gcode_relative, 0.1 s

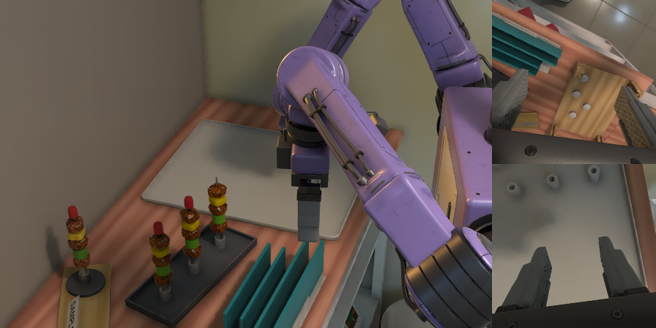R 363 -425 139, -13 -52 -84, -97 24 0, 53. L 342 165 402, 0 0 -100, 0 100 0, 94. Base. Camera 313 1070 1089, 11 -82 -56, -99 -11 -3

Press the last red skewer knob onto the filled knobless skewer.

T1 G91 G1 X-7.9 Y-11.4 Z-3.9 A0.0 B0.2 C-4.1 S52.7
